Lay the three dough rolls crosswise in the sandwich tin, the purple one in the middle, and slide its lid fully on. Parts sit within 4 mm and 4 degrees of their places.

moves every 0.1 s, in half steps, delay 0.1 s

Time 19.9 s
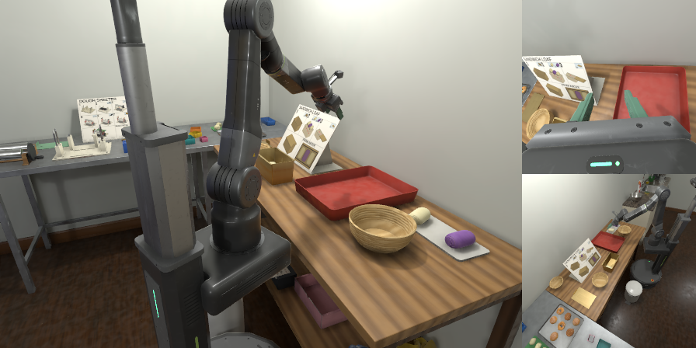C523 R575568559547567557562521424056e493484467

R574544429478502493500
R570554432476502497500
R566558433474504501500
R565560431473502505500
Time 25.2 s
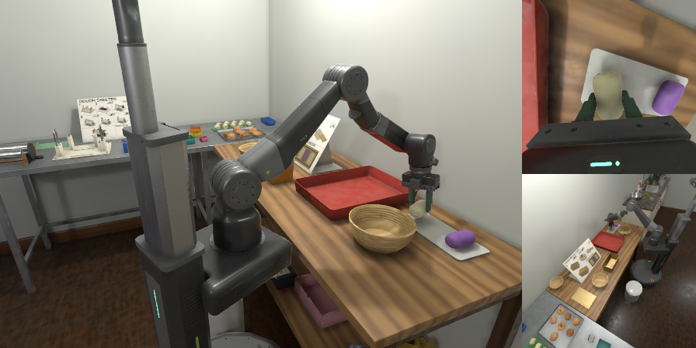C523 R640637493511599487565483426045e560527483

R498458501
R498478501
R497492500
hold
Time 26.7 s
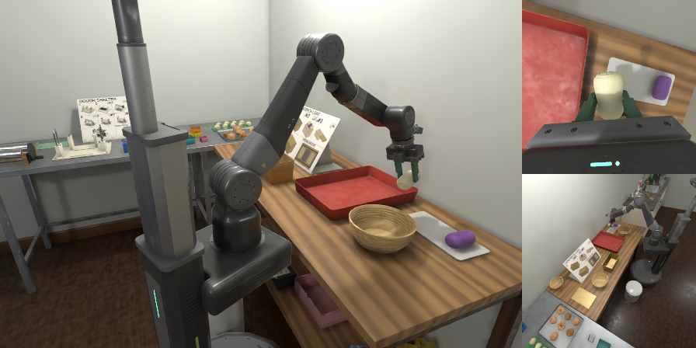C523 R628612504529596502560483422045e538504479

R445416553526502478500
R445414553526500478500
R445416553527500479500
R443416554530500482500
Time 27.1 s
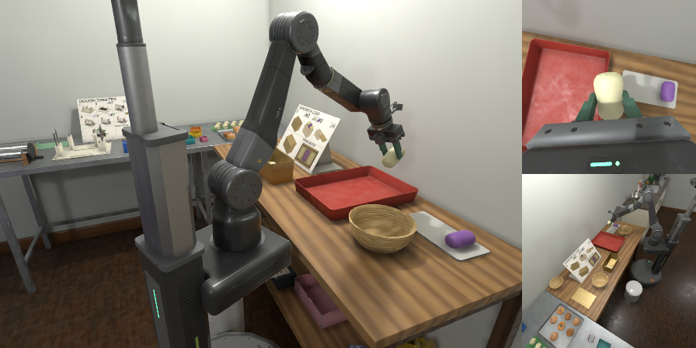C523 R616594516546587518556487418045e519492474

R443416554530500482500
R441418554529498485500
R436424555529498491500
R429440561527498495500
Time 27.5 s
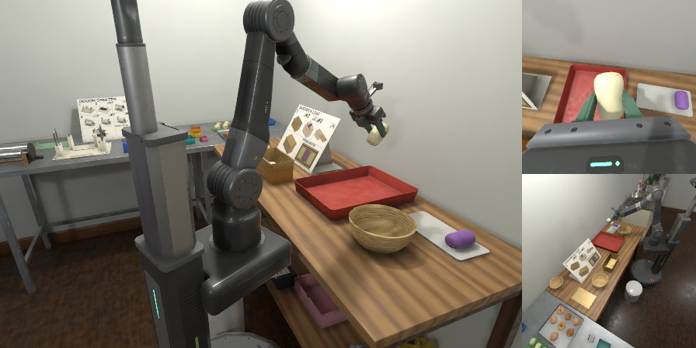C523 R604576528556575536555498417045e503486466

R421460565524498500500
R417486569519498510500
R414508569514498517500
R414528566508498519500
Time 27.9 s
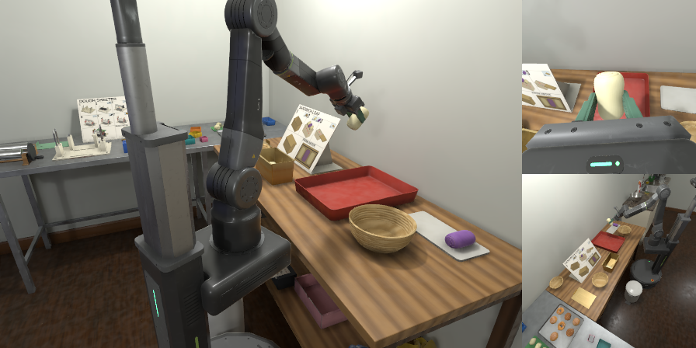C523 R588567542555568549556514418045e494483462

R416542562503498521500
R417552560495500525500
R420556558487502527500
R425554551479502528500
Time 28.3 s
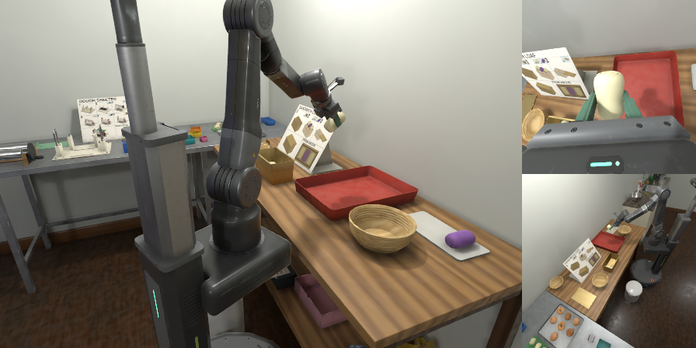C523 R569576556544574550553524418045e493484467

R428548546477502528500
R433544539474502525500
R436542536470504523500
R439540536469504522500
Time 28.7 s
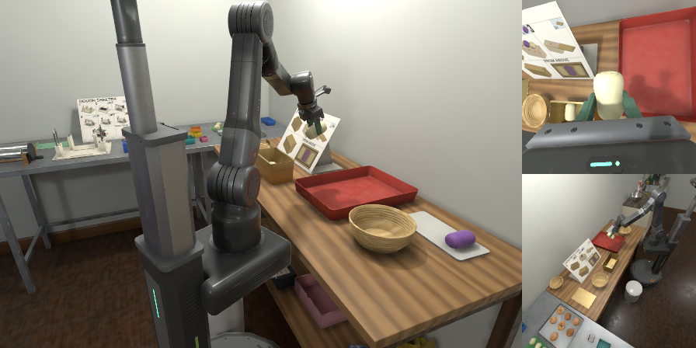C523 R554587567529589535546519413045e494488480

R441538535469504519500
R438540535467504517500
R435542538467506517500
R430544544469506513500
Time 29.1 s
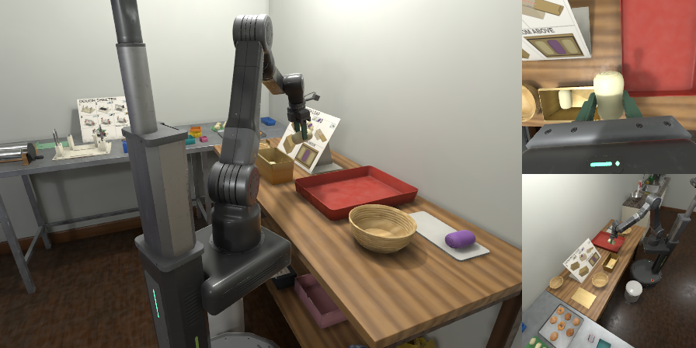C523 R540596575516598511541504409045e494495496

R427546547474504509500
R433542544480502507500
R442536539483502504500
R455528531489502502500
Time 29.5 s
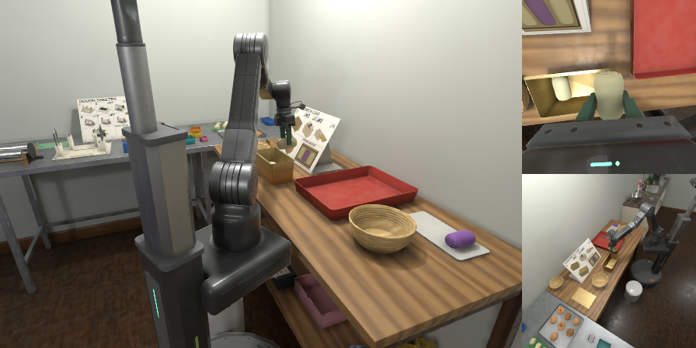C523 R525606586508599490538488408045e491506514

R467520520494500502500
R484508509498500501500
R494502502
hold
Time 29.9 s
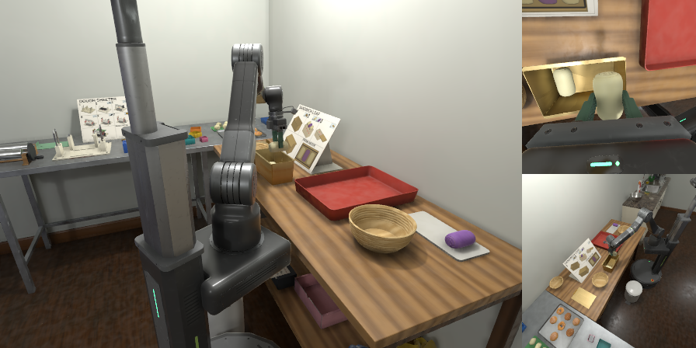C523 R518611591507598484538483409045e489513521

hold
hold
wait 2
R500496494
R502496493
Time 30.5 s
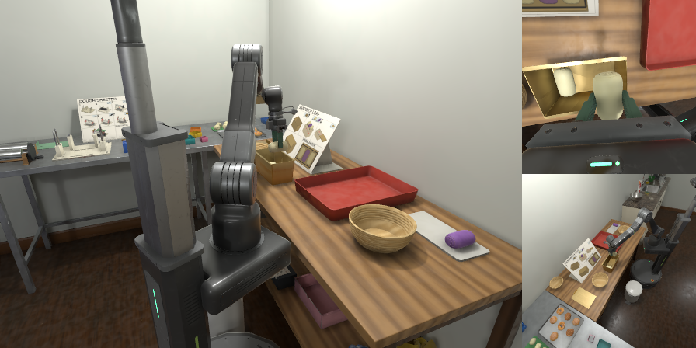C523 R518612591507599484538483409045e489513521

hold
hold
hold
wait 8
R500524497500498500500
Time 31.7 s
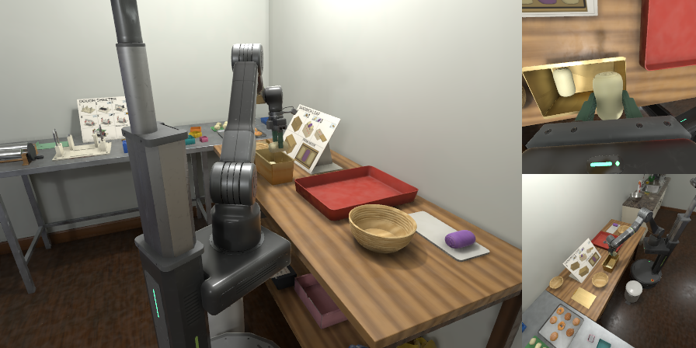C523 R518612591507599484538483409045e489512521

R500552497498496501500
R500572494
R501576492
R502576490
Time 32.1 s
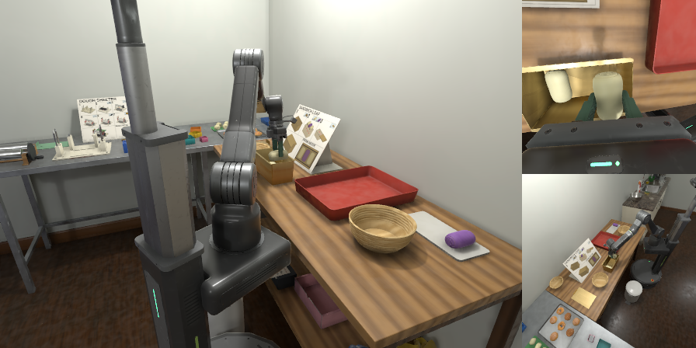C523 R518624590506598483539482410045e489516525

R503574492
R502564493
R500550494
R500534494
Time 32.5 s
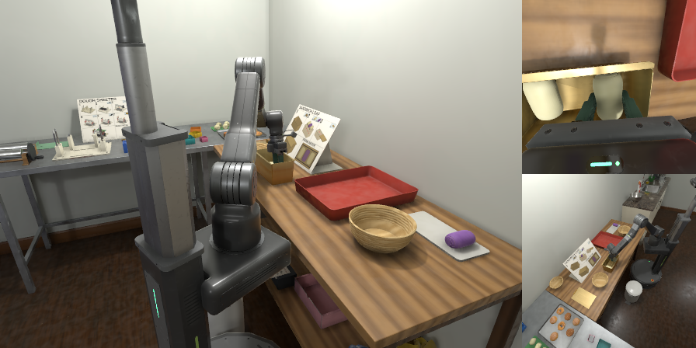C523 R519640589507598483539482410045e490523530

R500526494
R502522496
R502518496
R500508497
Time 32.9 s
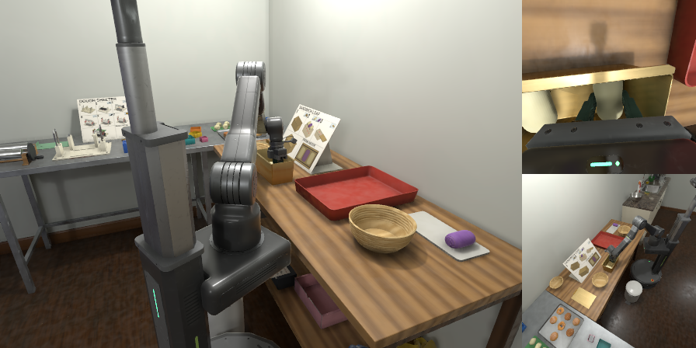C523 R519646589507598483539482410045e491527533

R500500497
hold
hold
R500498497502500499511
hold
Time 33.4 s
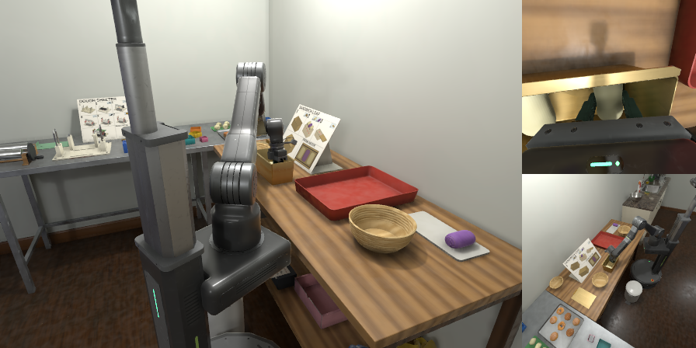C523 R519647589507598484539482410045e491527533

R499498498500500500500
hold
R500498497
hold
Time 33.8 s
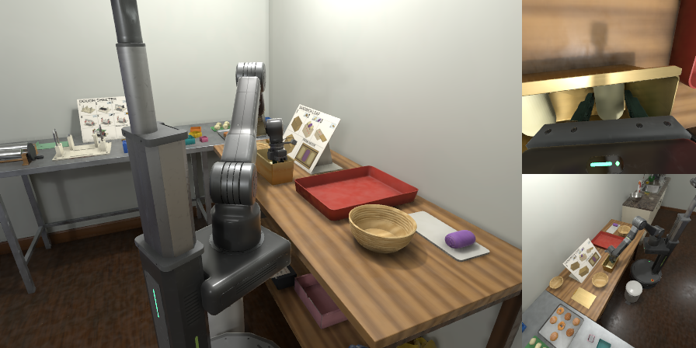C523 R519647589507598484539482410056e491527533

R500494497
R498474501
R497450505
R495430507
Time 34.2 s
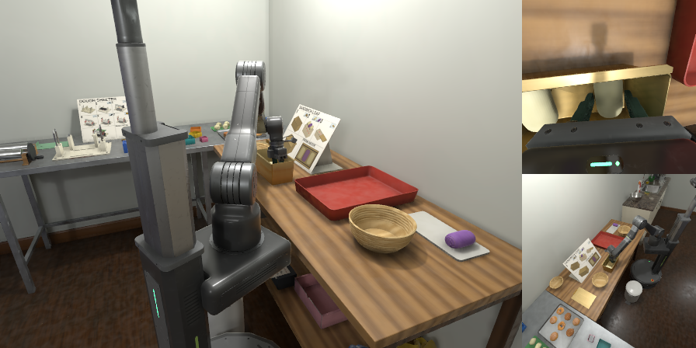C523 R519643589507598484539482410056e491526533

R495416504
R497400505
R498390504
R509392495506500500500
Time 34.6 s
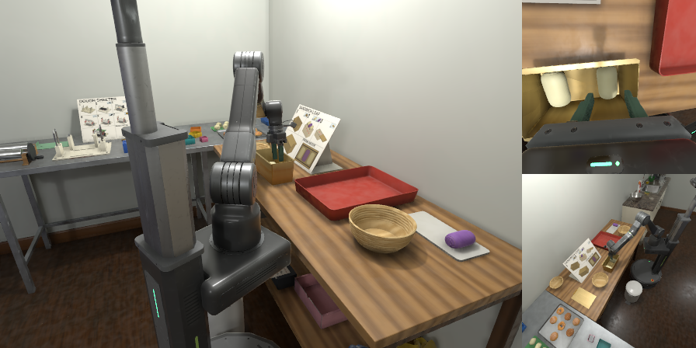C523 R518624591507598484539483410056e489518527

R524398482514500498500
R546416461525500495500
R564434445533500493500
R573442438536500490500
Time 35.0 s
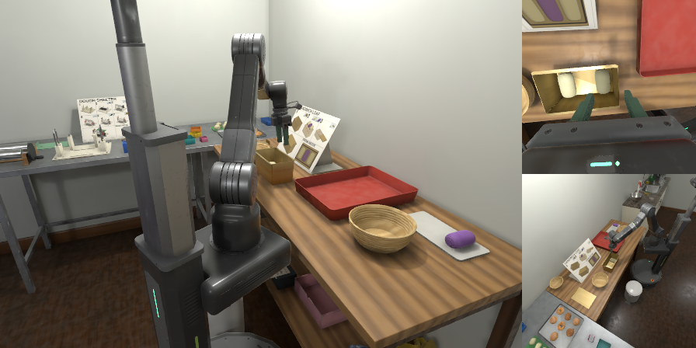C523 R525604586509600498539494408056e490505513

R574442436536500487500
R574442436537500484500
R574442436535500483500
R576440435533500480500
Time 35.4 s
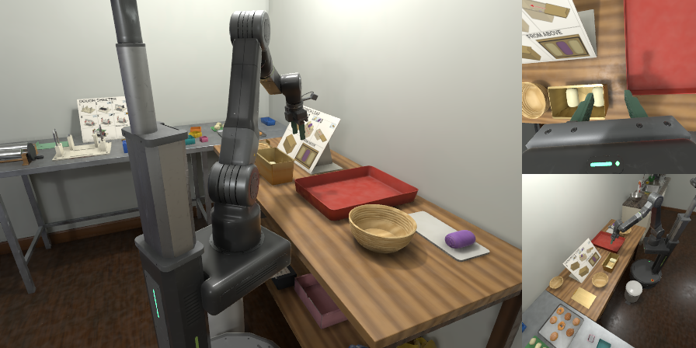C523 R541592573519595525540516410056e493491490

R576440435530502477500
R576440435528502474500
R576440435525502474500
R576442432520504475500
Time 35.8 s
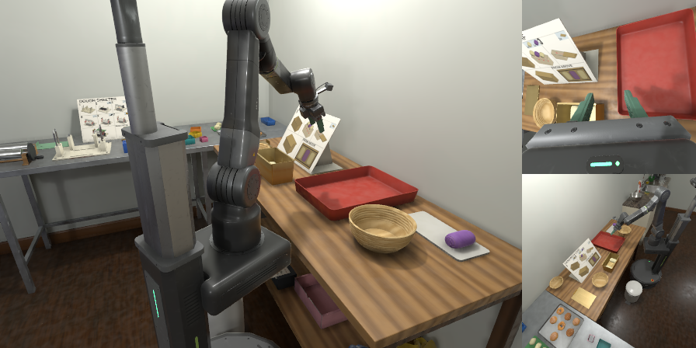C523 R558579559535582545543529415056e491485470

R579446429515506474500
R581456425508508475500
R581470423502508480500
R584486420494508484500
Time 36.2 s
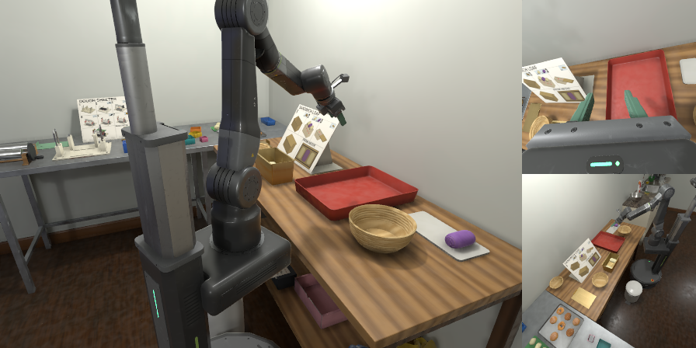C523 R575568543550570551545529416056e489482458

R584500417490508488500
R583518418485510492500
R581532420482510497500
R577546421480508501500
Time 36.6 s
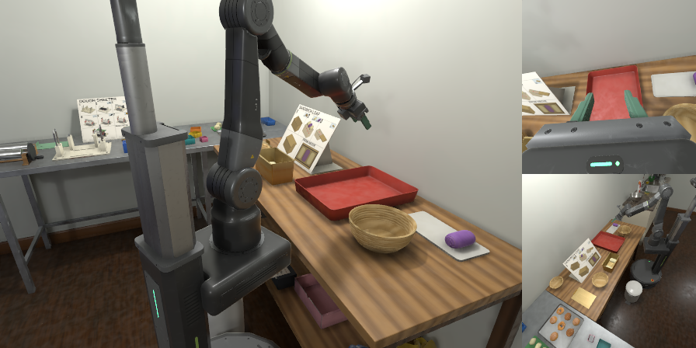C523 R593570525558569542542518411056e491483457

R574554423480508504500
R570560424479508510500
R568562426477506517500
R565562426477504522500
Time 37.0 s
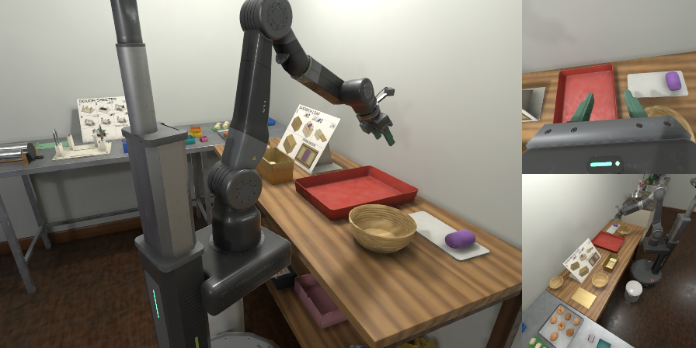C523 R609582509556578529537507407056e503485462

R564562424478504527500
R562560425479504531500
R561558427480504533500
R561558427483504533500
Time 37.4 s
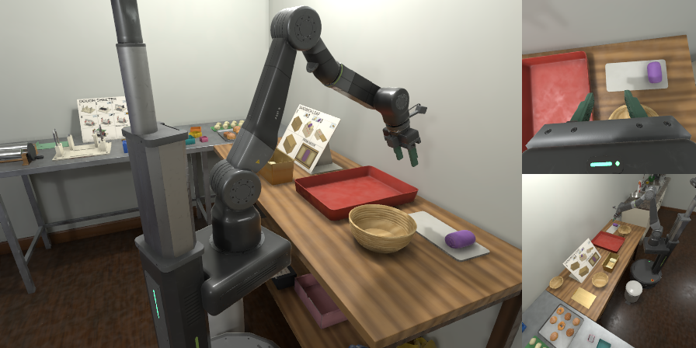C523 R624595492538591514534500406056e522492466

R561558427485502531500
R561556427488500529500
R559554428491502526500
R561554429493502522500
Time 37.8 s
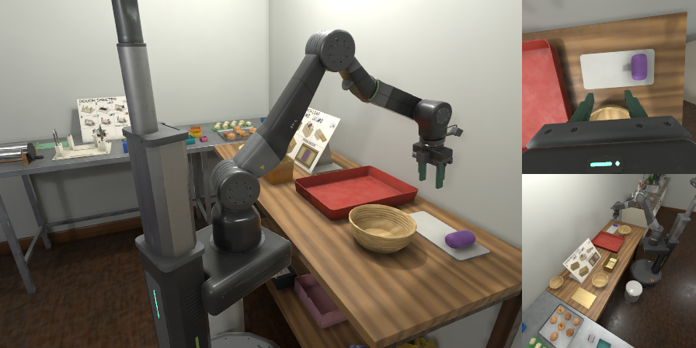C523 R637608476516599504534499406056e544504466

R561554432494500518500
R556548439496500514500
R546538450498500510500
R536528462498500504500
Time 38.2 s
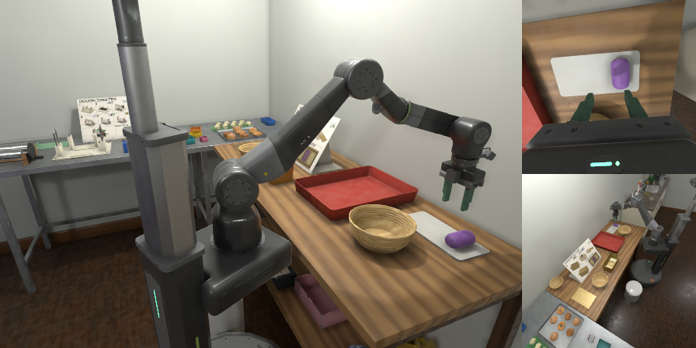C523 R651620462502600501533500406056e562521462

R525520471500500503500
R513510484
R503504495
hold
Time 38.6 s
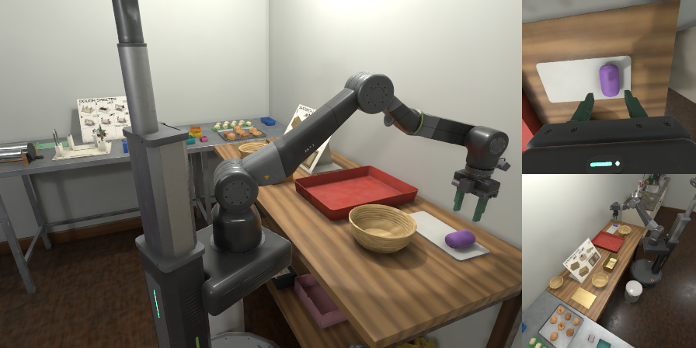C523 R656624457500600501533501406056e569530459

hold
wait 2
R494496502
hold
hold
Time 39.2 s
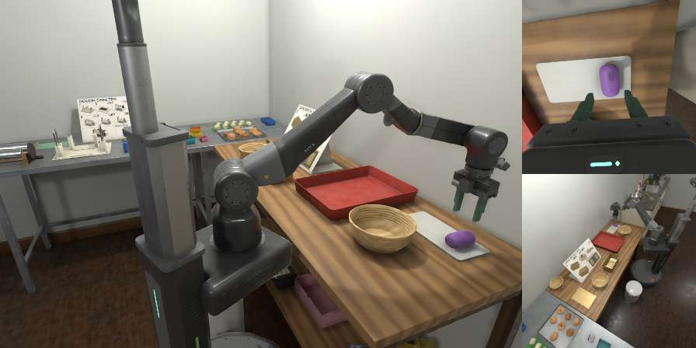C523 R655624457500600501533500406056e569530459

hold
R497524500500500500514
R497550500
R498566501
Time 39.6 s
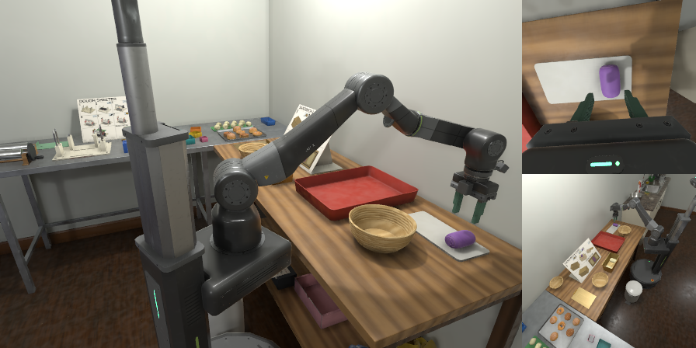C523 R655627457500600500533501406056e570530460

R498568501
R497560500499498498500
R497550500
R497538500500500500500
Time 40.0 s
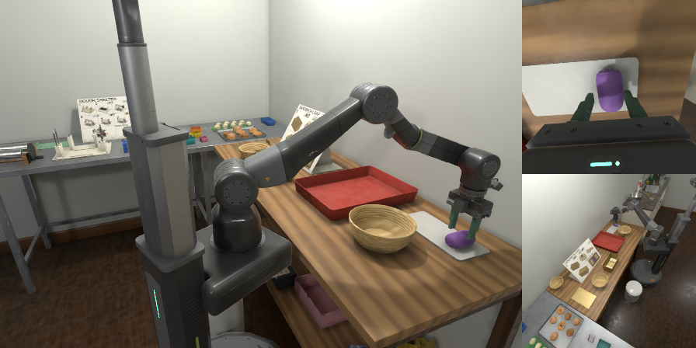C523 R655641457500600500534500406056e574537460

R497528500
R497512500
R497502500
hold
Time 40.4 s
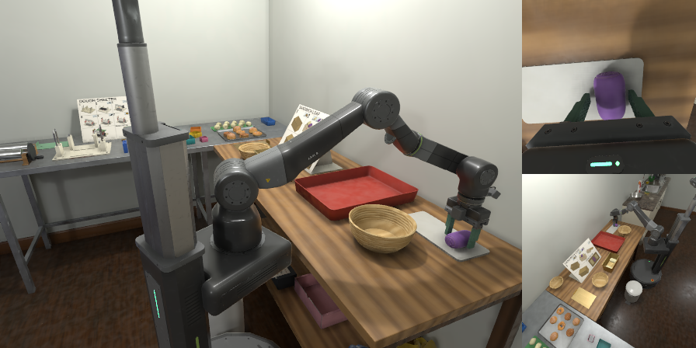C523 R655647457500600500534500406070e576541461

hold
hold
hold
R497498500500500500474
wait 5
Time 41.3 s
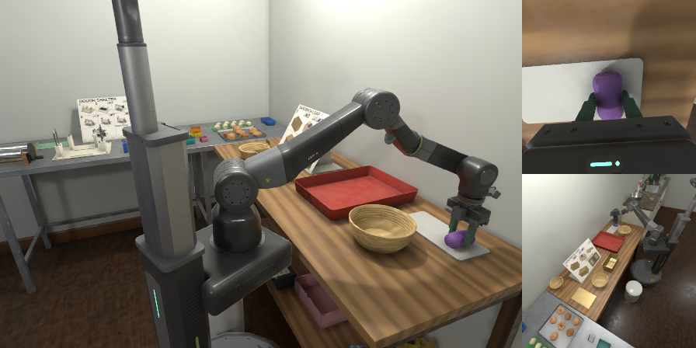C523 R655647457500600500534500406045e576541461

R498486501
R498464501
R497444500
R497432500
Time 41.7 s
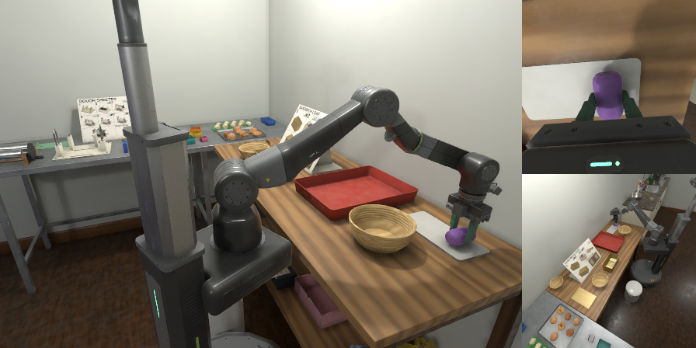C523 R656642457500600500534500406045e575539461

R497436500
R497450500
R497468500
hold
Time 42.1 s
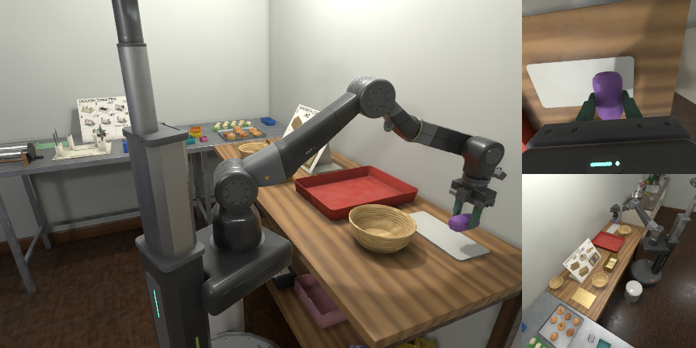C523 R655630457500600500534500406045e571533460

R497494500
hold
hold
R482478518501500492500
R466456537503500482500
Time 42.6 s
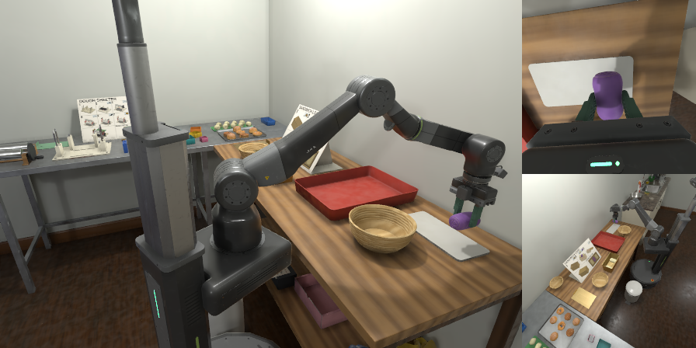C523 R656630457500600500534500406045e571532460

R453438553505498478500
R449434557505500475500
R447430561506500474500
R444428561508498472500
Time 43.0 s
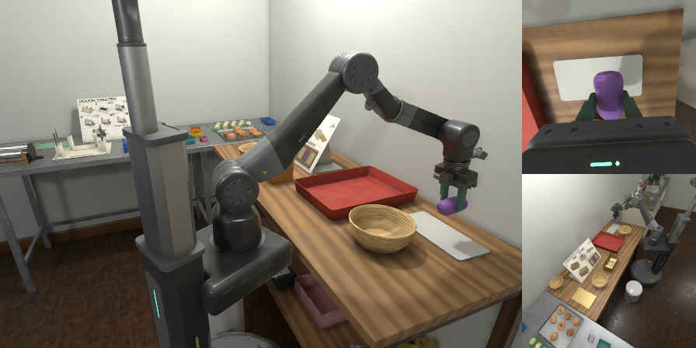C523 R647619467515599503534497406045e557515463

R444428561509498474500
R446430562510500475500
R446430562512498474500
R446428562512498474500
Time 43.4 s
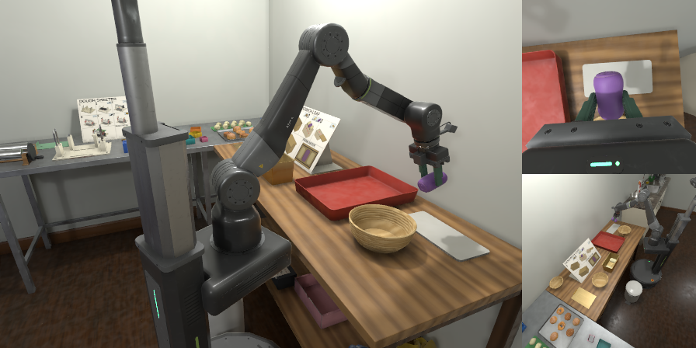C523 R636604481535593509534497406045e537500465

R444426564513498475500
R444428564515498477500
R444428564516496479500
R444428564517496480500
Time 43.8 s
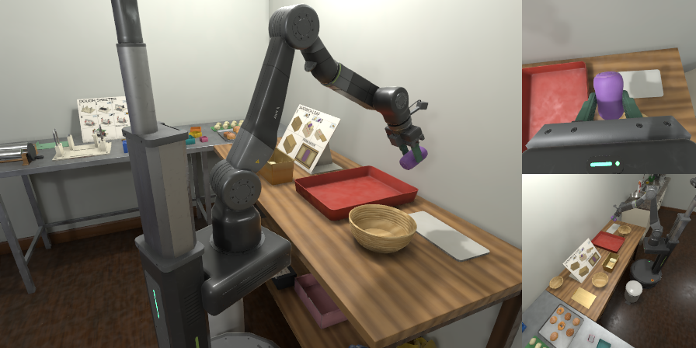C523 R624588495552584518535499406045e518490464

R441430564520496483500
R438434566520496486500
R435444569519494489500
R431456573518494493500
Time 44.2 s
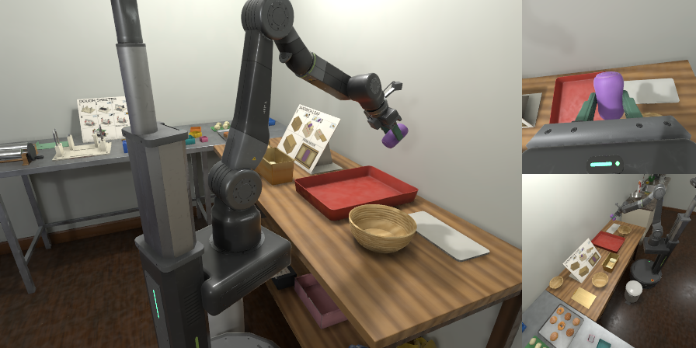C523 R612573509561573530538507408045e502485460

R426472577516492500500
R423488579515492505500
R422504578512492511500
R422516578509492513500
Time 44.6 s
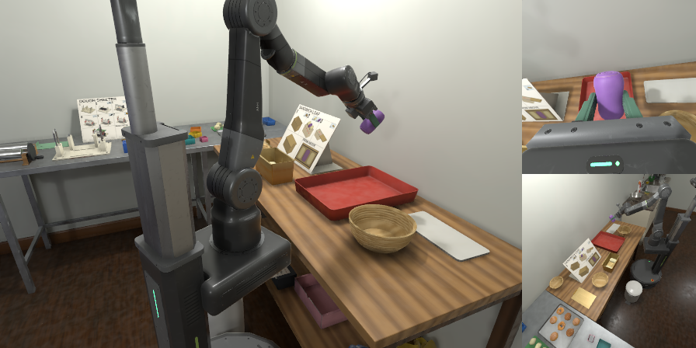C523 R596567526560568542542518411045e493483458

R423528576507492515500
R423536574504492517500
R425540572500492518500
R425542572497494521500
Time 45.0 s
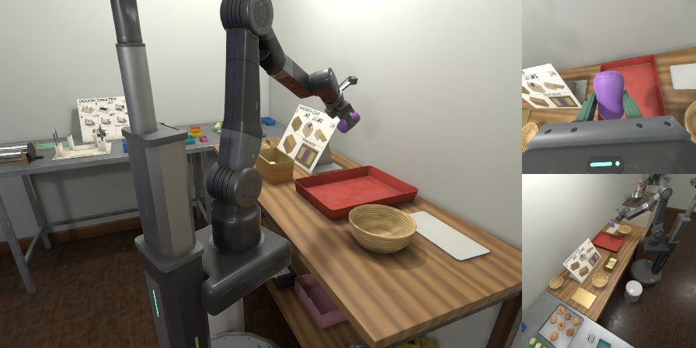C523 R579572543551571549544527414045e492483461

R425544569492494525500
R424544568488494526500
R423544566482496526500
R423544564478496527500
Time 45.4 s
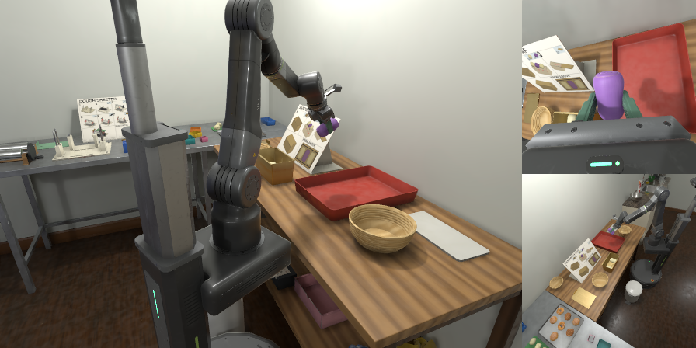C523 R563582558536581546543530415045e493485471

R423544564475496526500
R426542564474496525500
R426542564474498522500
R426540561474500519500
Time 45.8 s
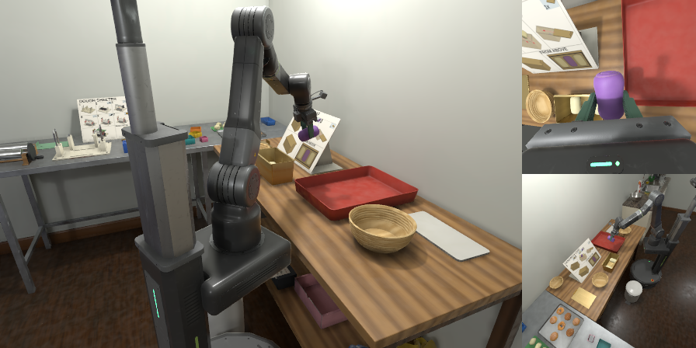C523 R546592573518594530540521411045e495490486

R426540561475498516500
R427538562478498514500
R430538563482500513500
R431536561485500510500
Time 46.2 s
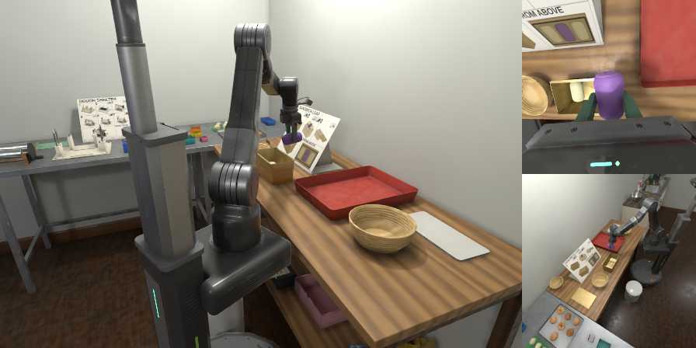C523 R530601587506599512539509408045e493500505

R438534556490500506500
R447528548493500504500
R459520535494500502500
R471514525496500501500
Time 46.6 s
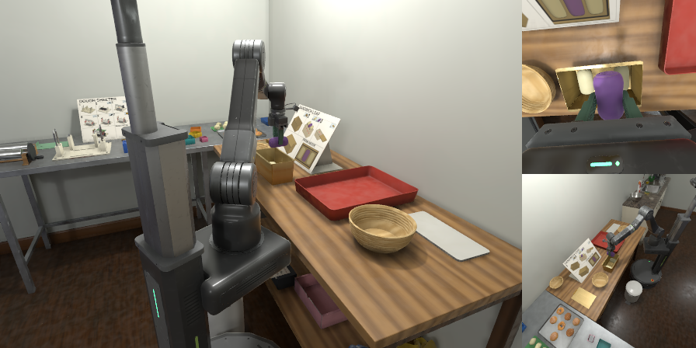C523 R517609600501600502538502408045e490511519

R482506513
hold
R500498497501500502500
hold
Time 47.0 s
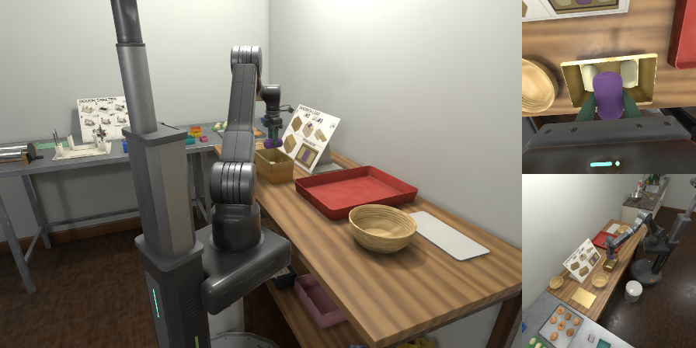C523 R512611604500600500538500407045e488514523

hold
hold
R500496497
hold
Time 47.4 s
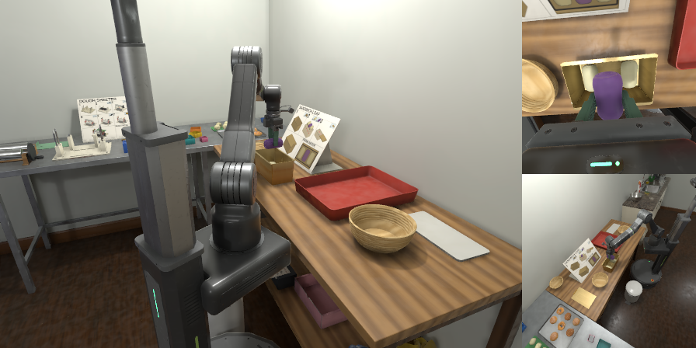C523 R512612604500600500538500407045e488514523

R502496496
R503496495
hold
hold
hold
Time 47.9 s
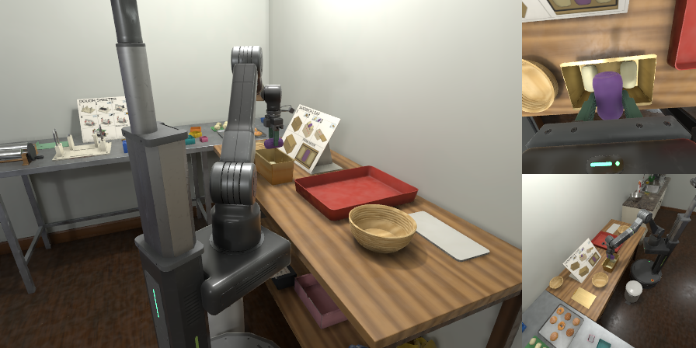C523 R513611604500600500538500407045e488514523

hold
hold
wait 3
R498524494
R495552494
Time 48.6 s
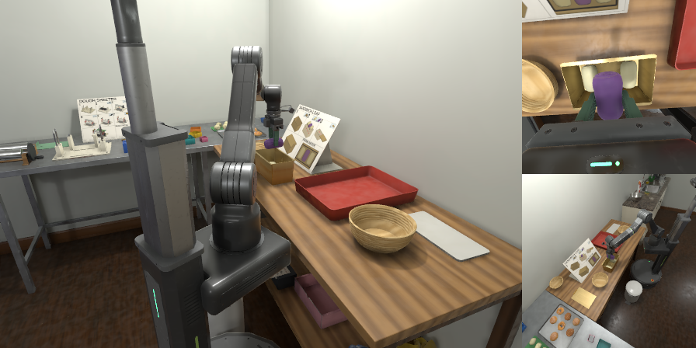C523 R513611604500600500538500407045e488514523

R496570495
R499576496
R499578496
R500574497
